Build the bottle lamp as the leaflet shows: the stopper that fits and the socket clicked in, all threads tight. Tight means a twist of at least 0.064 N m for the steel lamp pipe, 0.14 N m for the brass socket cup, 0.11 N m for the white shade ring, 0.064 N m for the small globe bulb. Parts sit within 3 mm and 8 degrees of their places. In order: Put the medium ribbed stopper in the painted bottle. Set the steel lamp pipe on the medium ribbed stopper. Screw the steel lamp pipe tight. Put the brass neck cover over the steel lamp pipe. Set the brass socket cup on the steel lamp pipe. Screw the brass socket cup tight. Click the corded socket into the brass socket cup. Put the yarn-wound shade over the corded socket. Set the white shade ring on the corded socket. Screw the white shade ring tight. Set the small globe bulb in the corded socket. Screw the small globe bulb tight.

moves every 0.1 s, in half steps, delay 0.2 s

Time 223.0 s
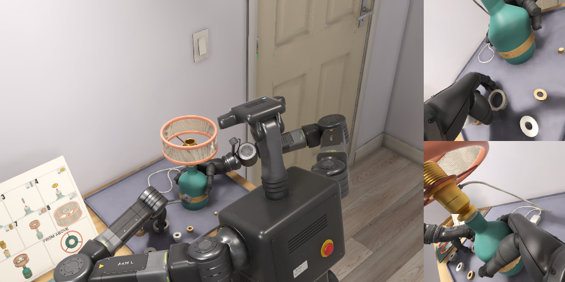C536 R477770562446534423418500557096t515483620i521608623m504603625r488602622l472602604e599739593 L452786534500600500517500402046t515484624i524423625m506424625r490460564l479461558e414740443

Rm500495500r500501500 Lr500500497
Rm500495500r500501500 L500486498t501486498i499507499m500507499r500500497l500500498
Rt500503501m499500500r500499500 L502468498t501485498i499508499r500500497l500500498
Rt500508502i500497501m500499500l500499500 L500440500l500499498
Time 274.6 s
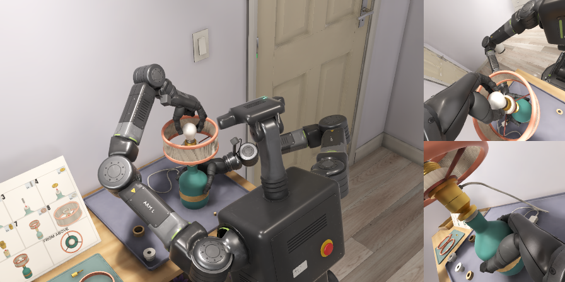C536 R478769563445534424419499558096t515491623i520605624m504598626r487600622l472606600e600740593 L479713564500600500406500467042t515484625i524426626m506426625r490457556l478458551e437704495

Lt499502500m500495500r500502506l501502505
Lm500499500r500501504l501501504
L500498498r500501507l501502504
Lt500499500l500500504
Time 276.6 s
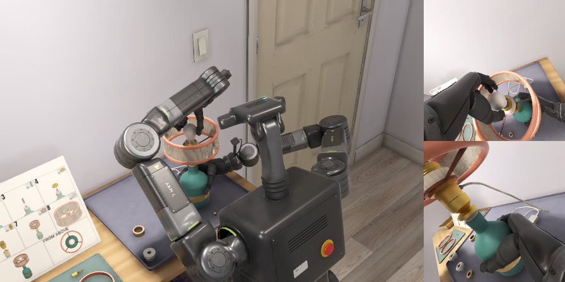C536 R478769562445533423418499558096t515491623i520605624m504598626r487599622l472606600e600740592 L479713564500600500590500456052t515487625i524420626m506420625r490459566l479461559e452673488

L499500496500414500500t500495500i500506500m500505500e585496540
L500496498t500500499i500507500m500505500
L499496496500494500500i500507500m500505500
L497498497500508500500t500501500i499507500m500502500e488506503
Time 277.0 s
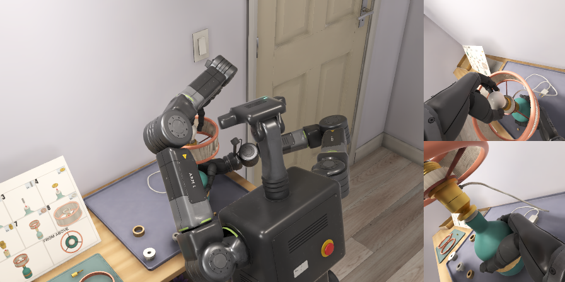C536 R478770562445533423418499558096t515490623i520604624m504598626r487599622l472606600e600740593 L479713564500600500598500521042t515483625i524426626m506425625r490459566l479461559e470671497

L499500496500532500500t500496500i499502499
L502500498500568500500t500491499i499503499m500502499r500500498l500499499
L502500498500598500500t501487498i499505498m500505498r500500497l501500497
L501498496500610500500i499507498l501499497e416502443
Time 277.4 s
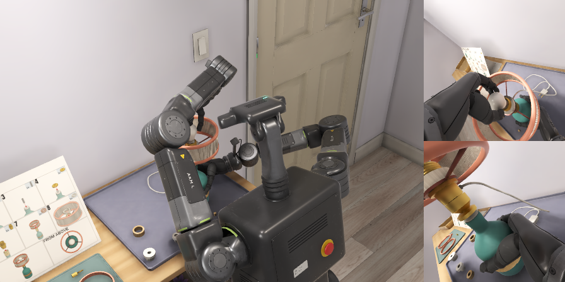C536 R478769562445533423418499558096t515491623i520604624m504598626r487599622l472606600e600740592 L478713564500600500600500508040t515484624i524430626m506428626r490459566l479461559e469671496

L499498496500610500500t500488498i499508498m500507498r500500497
L499498496500610500500r500500497l500500498
L499498496502610500500l500500498e410542455
L499498496502612500500m500506499r500500497l500500498
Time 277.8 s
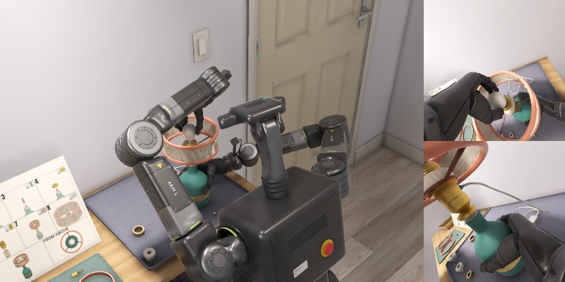C536 R478769562445534424419499558096t515491623i520604624m504598626r487599622l472606600e600740593 L479713564500600499580500440038t516482624i524430625m506428625r490459562l479460556e454671486

L499498496502612498500
L497500497500610498500r499500497l500499498
L498500498500610500500e451574503
L498500498502612500500
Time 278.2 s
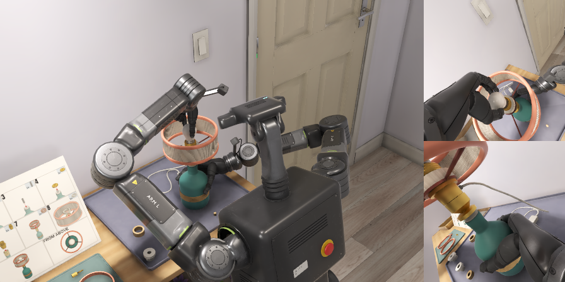C536 R478769563445534424419499558096t515491623i520604624m504598626r487599622l472606600e600740592 L479713564500600500518500402038t515482624i524430625m507428625r491460559l479460554e437681479

L498500498502610498500t499488498r500499499l500499498
L497500497500612498500
L498500498500612500500e523546565
L500500498500612500500r500499499e540526569
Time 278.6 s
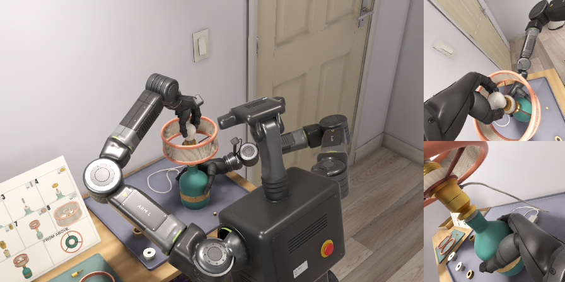C536 R478769562445534424419499558096t516490623i520604624m504598626r487599622l472606600e600740593 L479713564500600500447500415038t515482624i524430625m507428625r490459557l478459551e430695481

L500500498500588498500t499494499i500504499m500503499
Lt500499500i500500501m500501500r500501500
Rt497504500m501494500 Lt500501500i500499500m500499500r500501501
L499498496500498500500t500501500i500498500m500498500
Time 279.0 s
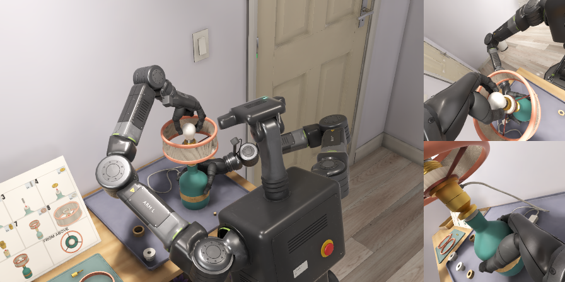C536 R478769562445534423419499558096t517490623i520604624m504598626r487599622l472606600e600739593 L479713564500600501406500466039t515483624i524430625m507428625r490458556l478458551e436701493

L500500498t500502500i500498499m500498500
Lt500503500i499498500m500497500
Lt500505500i499492500m500494500r500500503l501502502
Lt500502500i499492500l500502505
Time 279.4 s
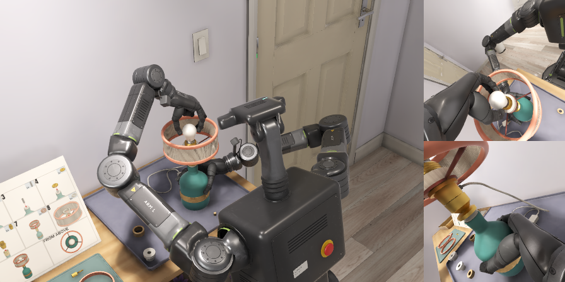C536 R478769562445534423418499558095t515491623i521604624m504597626r487598622l472606600e600739593 L479713564500600500406500466044t516485624i524426625m507426626r490459557l478458551e436702494

Ll500501504
L499496496500488500500t500499500i500499500r500500505l500499504
L499496496500450500500i500501500l501500504e475484463
L499498494498412500500r500500504l501501504
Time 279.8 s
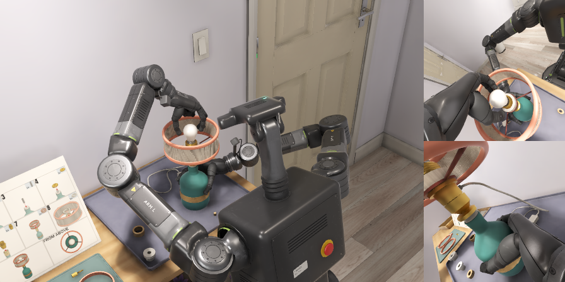C536 R478769562445534423418499558095t515491622i521603624m504597626r487598622l472606600e600740592 L479713564500600500406500466053t515487624i523418626m507420626r490459560l478460555e436702494

L499498494500392500500i500501500
L501498494502388500500r500500502e483446434
L501496496502388500500
L501496496502390498500
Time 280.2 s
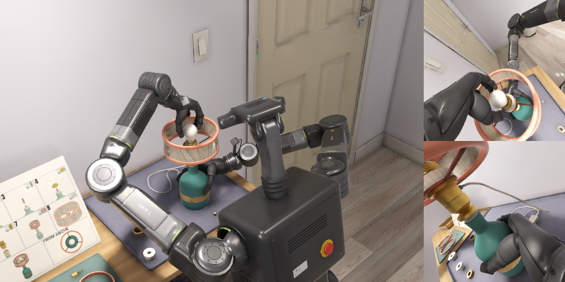C536 R478769562445534423418499558094t514491622i520603624m504597626r487599622l472606600e600740592 L479713564499600499440499420052t515487624i523419626m507420626r490459565l479461559e431697485

L499498496500388498500e541424483
L499498496500386500500
L501496496500388500500e574424512
L501498496500388500500
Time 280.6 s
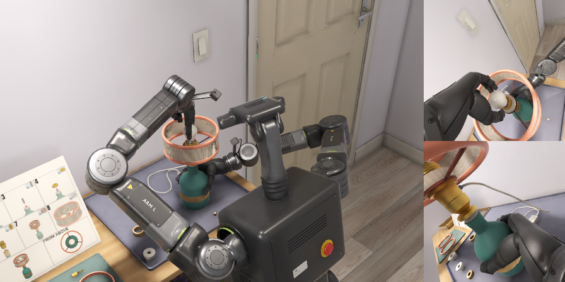C536 R478769562445534423418499558094t514491622i520603624m504597626r487599622l472606600e600740592 L479713564500600499511499401052t515487624i523420626m507420626r490460566l479461559e434683477

L499498496500386500500
Rt500503501r501497501 L499498496500388500500e595460548
L501496496500386502500
L501496496500388502500t500496500i500504500m500504500e583504570
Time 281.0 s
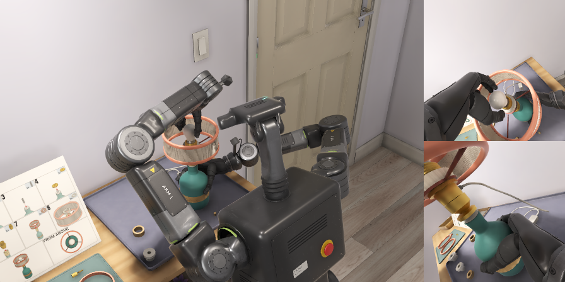C536 R478769562445533423418499558095t514491622i520603624m504597626r487599622l472606600e600740593 L479713563501600500582499443052t515487624i523420626m507420626r490460566l479461559e454669483

Rt501504501r500498500 L503500493500388500500t500495500i500505500m500506500e569530579
L501502494500402498500i500505500e565524563
L501500496500444500500t499496500i500505500m500506500
L499496496500484500500t500501500i500506500m500506500
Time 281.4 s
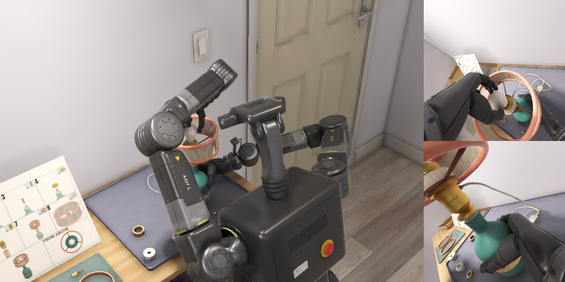C536 R478770562445533423418499558096t515490623i521604624m504597626r487599622l472606600e600740593 L479713563500600500600500506044t515484624i523424626m507425626r490460566l479461559e466669493

L499498494500506500500i500506500m500506500
L497498497500522500500t500497499i500501499m500501499e481504496
L502498498500556500500t500490499i500501499m499501499r500500498l500500499
L502500498500590498500t500486498i500503499m499503498r500500497l500500497
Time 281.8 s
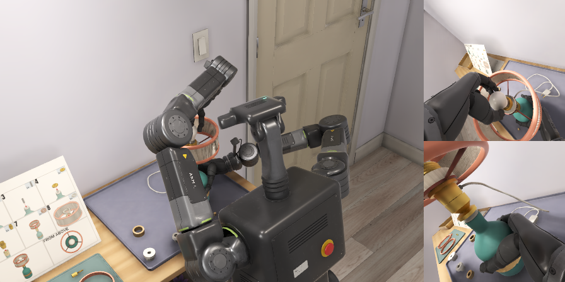C536 R478769562445534423418499558096t515490623i521604624m504597626r487599622l472606600e600740593 L479713563500600500598500519041t515485624i524429626m507430626r490460566l479461559e471670496

L501498496500606500500i499506499m500505498l501500497e420498444
L499498496500612500500i499507499m500507498r500500497
L502498498500610500500r500500497l501499497
L502498498502610498500e409540453
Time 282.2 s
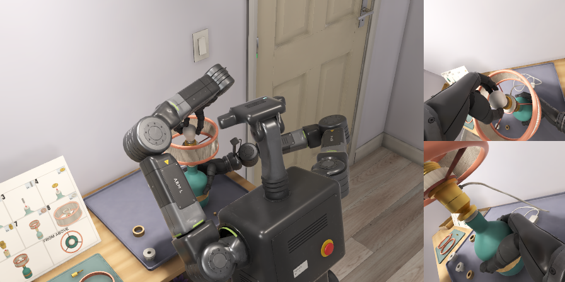C536 R478769562445534423419499558095t515491623i521604624m504598626r487599622l472606600e600740592 L479713563500600500592500461038t515481624i524427625m506428625r490460563l479461557e459670489

L501498496502608498500r500500497l500500498
L501498496500610498500l500500498
L501500496500612500500r500499497l500500498
L502500498500612498500e446574498
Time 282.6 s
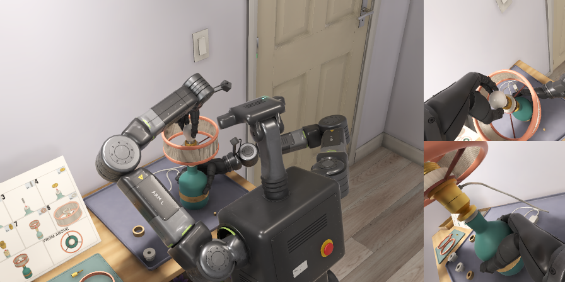C536 R478769562445534424419499558095t515491623i521604624m504598626r487600622l472606600e600740592 L479713563500600500541500409038t515481624i523427625m506429625r490460560l479460554e442676479

L500500498500610498500
L501498496500610500500r499499498l500499499
L499500496502610500500
L501500496502612500500
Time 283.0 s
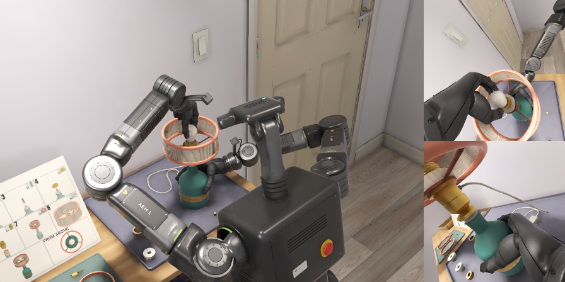C536 R478769563445534424419499558095t515491623i521604624m504598626r487600622l472606600e600740592 L479713563500600499468499405038t515481624i523427625m506429625r490459558l479460552e431690479

L501500496500610500500e534534568
L501500496500598500500t500493499i500504499m500504499r500499500l500499500e542512558
L501498496500558500500t500498500i500501500m500501500r500499500l500499500
L499498496500518500500t500501500i500499500m500499500r500501500l500501500
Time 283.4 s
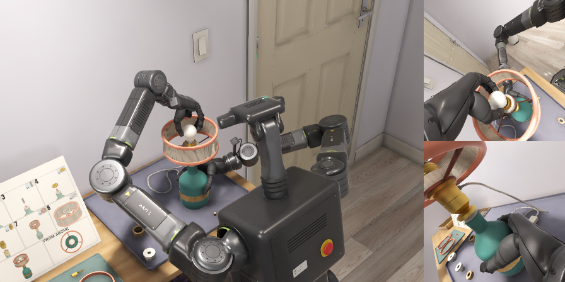C536 R478769563445534424419499558095t515491623i521604624m504598626r487600622l472606600e601740592 L479713563500600500412500452038t514481624i523428625m506429625r490458556l478459551e432702489

Lt501501500i500498500m500498500r500501500l500501500
Lt501502500i500498500m500498500
Lt501502500i500497500m500498500
Lt500504500i500494500m500493500r500500502l501500502
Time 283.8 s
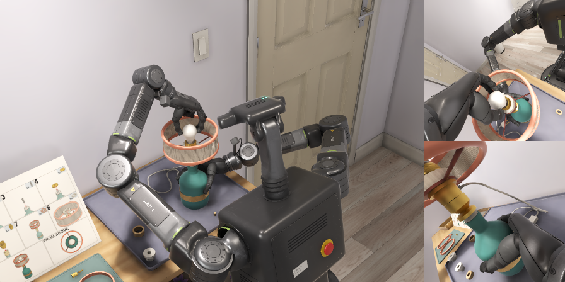C536 R478769563445534424419499558095t515491623i521604624m504598626r487600622l472606600e601739592 L479713563501600499406500467043t514483624i524426625m506426626r490459556l478459551e436701493

Lt500503500i500495500m500493499l501502503
Lm500494499r500501506l501501505
Lt501500500m500499500r500501504l500501503
Lm500501500l500500502
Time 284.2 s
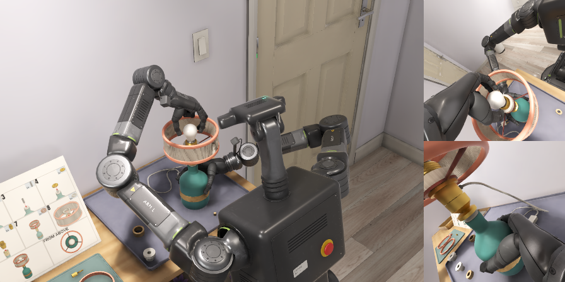C536 R478769563445534424419499558095t515491623i521604624m504598626r487599622l472606600e601740592 L479713563500600499406500466052t514486624i524420625m506419625r490459559l478461554e436701493

Lr500500502l500500502
L499498496502498500500r500500502
L499498496502466502500r500500502l501500502
L499498496500424502500r500500502l501500502
L499498496500396500500r500500502e465464434
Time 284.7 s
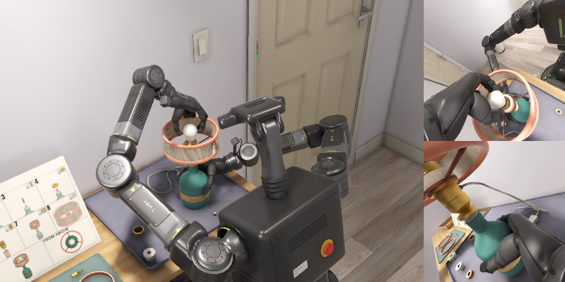C536 R478769562445534423418499558095t515491623i521604624m504598626r487599622l472606600e601740592 L479713563500600500406500466052t515486624i524420625m506419625r490460563l478461557e436701493

L499498496502390500500
L500498498502388500500
L500498498502386500500e516430460
L500496498502388498500
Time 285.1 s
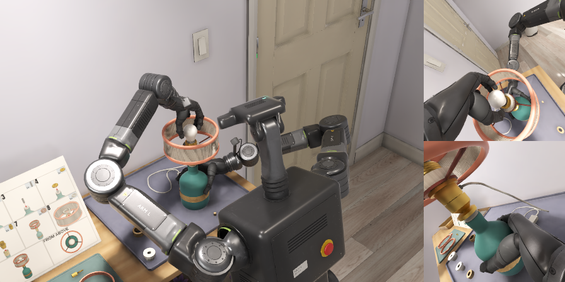C536 R478769562445534423418499558095t515491623i521604624m504598626r487599622l472606600e601740592 L479714563499600500441499419052t515486624i524420625m506419625r490460566l479461559e430696482

L500496498500388498500e554418492
L502496498500388500500
L502498498500386500500
L500498498502386500500e590442537
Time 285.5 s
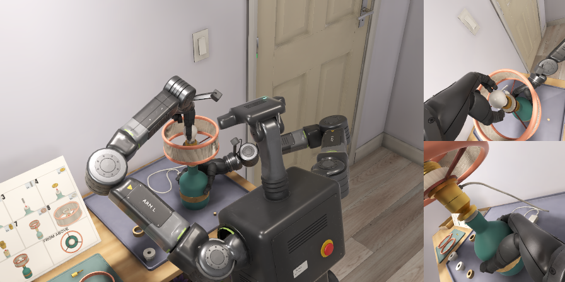C536 R478769562445534423418499558095t515491623i521604624m504598626r487599622l472606600e601740592 L479714563500600500513500401052t515486624i524420625m506419625r490460566l479461559e435681476

L498498498502386500500
L500498498500388500500
L502498498500390500500t500498500i500502500m500501500
L502498498500388500500t500495500i500505500m500504500e575522580
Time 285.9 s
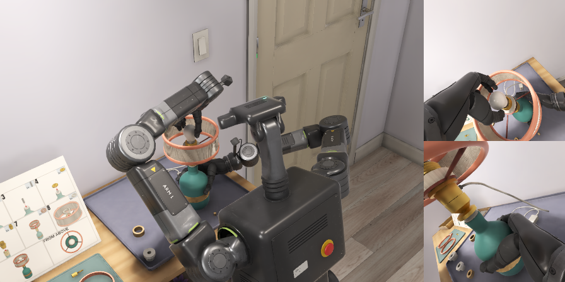C536 R478770562445534423418499558095t515491623i521604624m504598626r487599622l472606600e600740592 L479713563500600500578500438052t515486624i524420625m506419625r490460566l479461559e452669482

L502498498500390500500m500504500e577524571
L499502496498426498500t500496500i500505500m500504500
L499498496500470500500t500501500i500505500m500504500
L499498494500502500500i500505500m500504500
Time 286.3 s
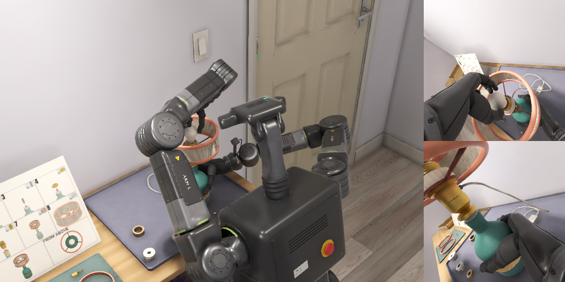C536 R478770562445534423418499558095t515490623i521604624m504598626r487599622l472606600e600740592 L479714564500600500600500508045t515483624i524424625m506423625r490460566l479461559e468671495

L497498497500514500500i500505500m500504500
L500498498500542500500i500505500m500504500
L500500498500578500500i500500499m500504500
L499498496500602500500t500498500i500502499m500499500e426490443
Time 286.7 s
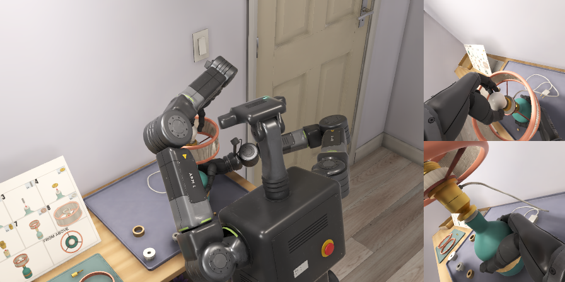C536 R478770562445534423418499558095t515490623i521604624m504598626r487599622l472606600e600740592 L479713563500600500598500518042t515485624i524429626m506427625r490460566l479461559e470671497

L501500496500610498500t500494500i500504500m500501500
L502498498500610500500t500489499i499506499m500503499r500500497l500500498
L502498498500610500500t500488499i499508499m500505499l501500497
L502500498500610500500r500500497
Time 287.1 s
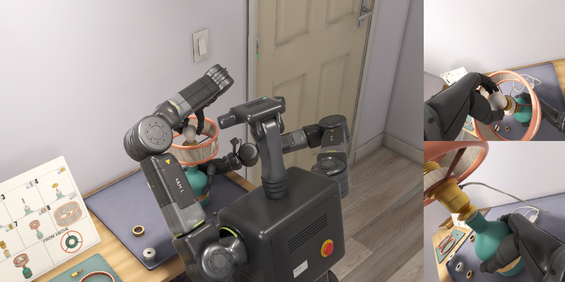C536 R478769562445534423419499558095t515491623i521604624m504598626r487599622l472606600e600740593 L478714564500600500591500459040t515484624i524429625m506428625r490460566l479461559e457669487

L501500496500610498500t500489498i499510498m500506498r500500497l501499497
L499500496500612498500r500500497e423572476
L499500496500612498500r500500497l500500498
L499500496500610498500m500505499r500500497l500500498
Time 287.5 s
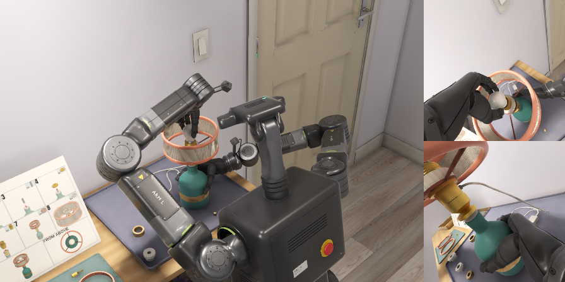C536 R478769563445534424419499558095t515491623i521604624m504598626r487599622l472606600e600740592 L479714564499600500539500408038t515482624i524429626m506429625r490460562l479461556e440679480

L499500496500610498500
L499500496500610498500t501488498i499508498r500499498l500499498
L499500496500610500500e507556552
L499500496500612500500
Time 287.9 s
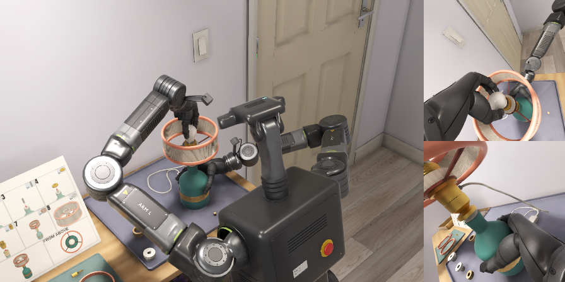C536 R478769563445534424419499558095t515491623i521604624m504598626r487599622l472606600e600740592 L479714564499600500466500406038t515483624i524430626m506430625r490460559l479460553e430693480

L500500498500608500500t501490499i499507499m500504499r500499499l500499499e543518566
L500500498500574500500t500496500i499503500m500502500
Lt500501500i500499500m500499500r500501500l500500501
Lm500499500r500501501l500501501
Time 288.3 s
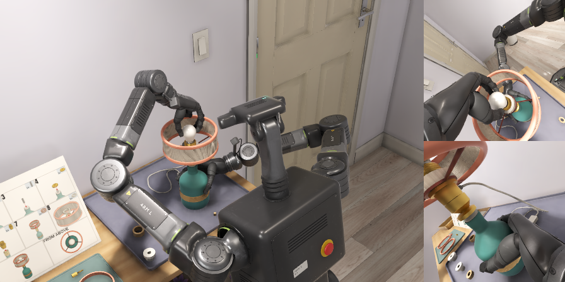C536 R478769563445534424419499558095t516491623i521604624m504598626r487599622l472606600e601739592 L479714564500600500411500454038t515483624i524430626m506430625r490459557l479459552e434702491

L497500495500498500500t500502500i500499500m500498500
Lt500502500i500498500m500498500
Lt500505500i500495500m500495500
Lt500503500i499491499m500493500r500500503l501501503
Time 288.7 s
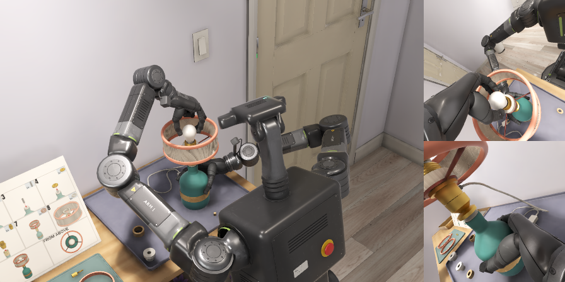C536 R478769562445534423418499558095t516491623i521604624m504598626r487599622l472606600e600739592 L479714564500600500406500467042t515485624i524428626m506427625r491459558l478460553e436702494

Lt500501500i499492499r500501504l501501504
Lt500499500i500497500l500501503
L500498498500484500500r500500502l500500502
L500498498500446500500r500500502l500500502
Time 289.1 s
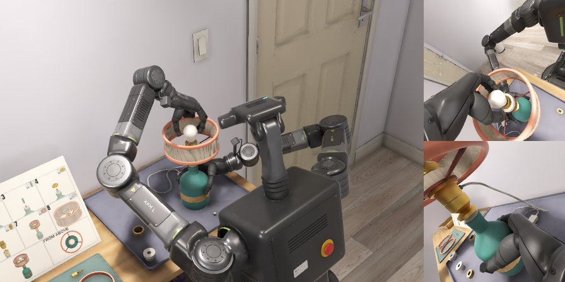C536 R478769562445534423418499558095t515490623i521604624m504598626r487599622l472606600e601740592 L479714564500600500406500466053t515488624i524419625m506421625r491460560l479461555e436702494

L497496497500410500500i500501500e464472438
L499496494502390500500r500500502l500500502
L499496494502388500500r500500502
L501498496502388500500
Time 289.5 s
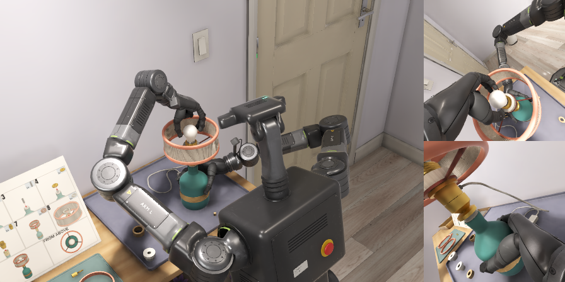C536 R478769562445534423418499558095t515490623i521604624m504598626r487599622l472606600e600740592 L479714564500600499421499439052t515487624i524420626m506420625r491460563l478461558e432700487

L502498498502390500500r499500502l501500501e525424466
L502498498500388500500
L502496498500386498500
L499498496502386498500e574428518
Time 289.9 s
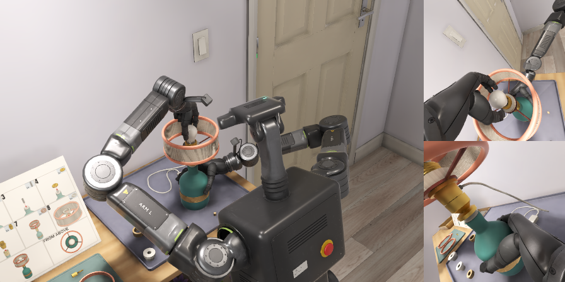C536 R478769562445534423418499558095t515490623i521604624m504598626r487599622l472606600e601740592 L479714564499600500484500401052t515487624i524420626m506420625r490460565l479461559e432687477

L499498496502388500500
L499496496500388500500
L501498496500386500500e600462553
L501498496500386500500
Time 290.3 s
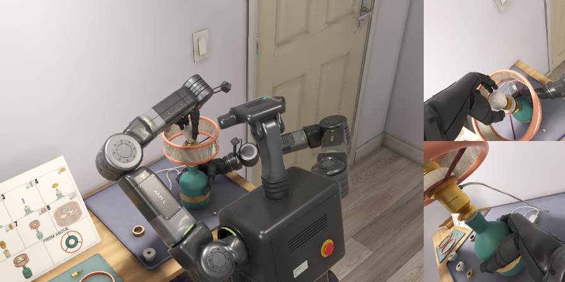C536 R478769562445534423418499558095t515490623i521604624m504598626r487599622l472606600e600740592 L479714564500600500556500417052t515487624i524420626m506420625r490460566l479461560e445673479

L501498496500388500500t500495500i500505500m500504500e582508572
L499498496500388500500m500505500
L499502496500406500500t500495500i500505500m500505500e566520559
Lt500501500i500506500m500505500
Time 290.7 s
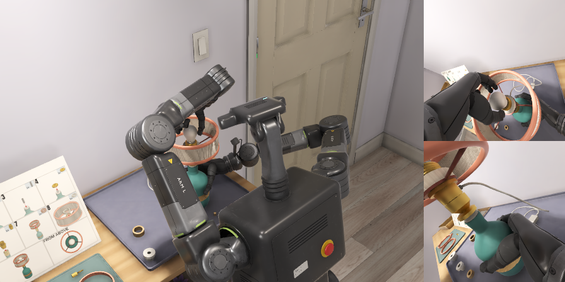C536 R478769562445534423418499558095t515490623i521604624m504598626r487599622l472606600e600740593 L479714563500600501598500480050t515486624i524421626m506421625r490460566l479461560e463668490

L501498496500488500500t500501500i500506500m500505500
L499496496500508500500i500506500m500505500e493506504
L500498498500526500500i499501500m500505500
L500500498500560498500t500497500i499502500m500501500
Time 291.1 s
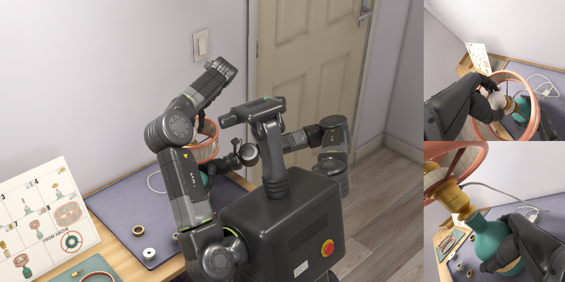C536 R478769562445534423418499558095t515490623i521604624m504598626r487599622l472606600e600740593 L479714563500600500598500521042t515485625i524428626m506428625r490460566l479461560e471671497

L500498498500592498500t500493499i499504499m500502499r500499499l500500499e439486448
L502498498500608500500t501489498i500507498m500504498r500500497l500500497
L503498497500612500500t501488498i499508498m500506498
L502498498500610500500r500500497l501500497
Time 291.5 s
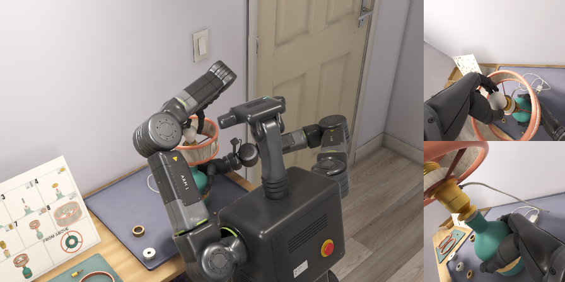C536 R478770562445534423418499558095t515490623i521604624m504598626r487599622l472606600e600740593 L478714563500600500599500486040t515484625i524429626m506429626r490460566l479461560e463670492

L501498496500610500500r500500497l501499497
L501498496502610500500r500500497
L501498496500610498500r500500497l500500498
L499500496500612498500t500490499r500499497l500500498e431574485
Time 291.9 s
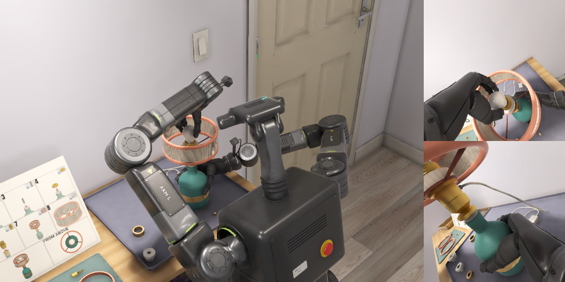C536 R478769562445534424419499558095t515491623i521604624m504598626r487599622l472606600e600740593 L479714564499600500563500422038t515482624i524429626m506429625r490460562l479460556e446674482

L499500496500610498500
L499498496500610498500r500499498l500499498
L499500496500610498500
L499500496500610500500e498564548
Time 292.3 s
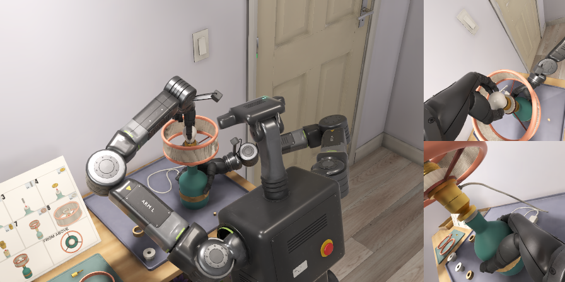C536 R478769563445534424419499558095t515491623i521604624m504598626r487599622l472606600e600740592 L479714564499600500493500400038t515483624i524429625m506429625r490460559l479460553e432688478

L499500496500610500500r500499499l500499499
L499500496500610500500e536530568
L499500496500596500500t500494499i500504499m500503499
Lt500499500i500501500m500501500r500501500l500501500e528498535
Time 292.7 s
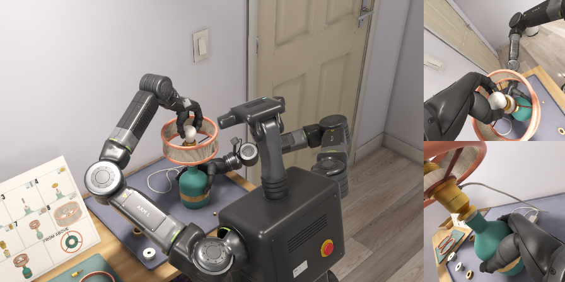C536 R478769563445534424419499558095t515491623i521604624m504598626r487599622l472606600e601740592 L479714564499600500427500431038t515483624i524430625m506430625r490459557l478459552e431700486

Lt500501500i500499500m500499500r500501501l500501501
Lt500501500i500498500m500498500
L497498497t500502500i500498500m500498500
Lt500503500i500498500m500498500
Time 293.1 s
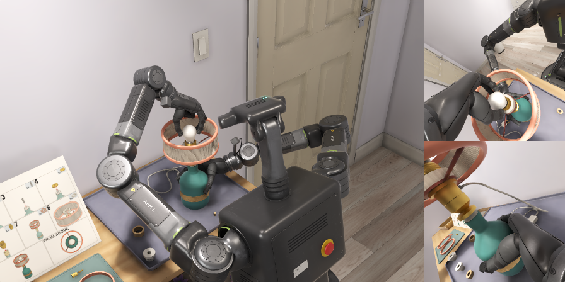C536 R478769563445534424419499558095t516491623i521604624m504598626r487599622l472606600e600739592 L479714563500600500406500467041t515484624i524428626m506428625r490459557l478459552e436702493

Lt500505500i499492500m500492500r500500502l501500502
Lt500502500i499491500m500492500l501502503
Li500494500r500499504l501501505
Lt500499500i500499500m500499500r500500504
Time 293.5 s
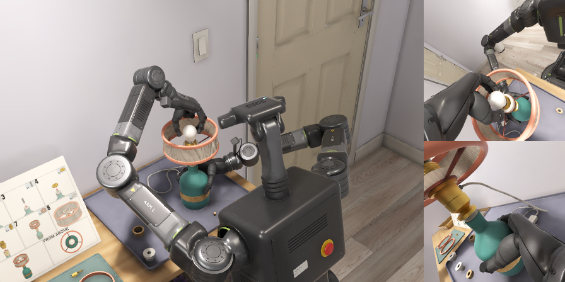C536 R478769563445534423419499558095t515491623i521604624m504598626r487599622l472606600e601739592 L479714564500600500406500467048t515487624i524424626m506424625r490459558l478459553e436702493

Li500502500l500500503
Lr500500502
L499498496500496500500r500500502l500500502
L499498496500466500500
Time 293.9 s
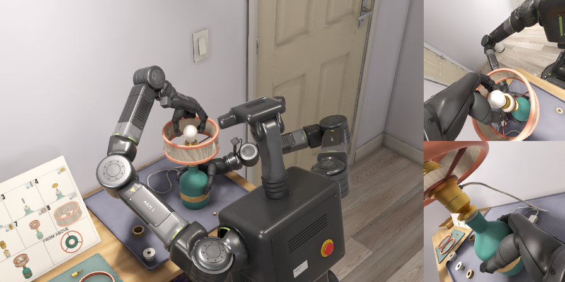C536 R478769562445534423419499558095t515491623i521604624m504598626r487599622l472606600e601740592 L479714564499600500406499467053t515487624i523419626m506419625r490459563l479461557e436702493

L499498496500426500500r500500502
L499498496502398500500e462468431
L499498496502388500500
L499496496502386498500
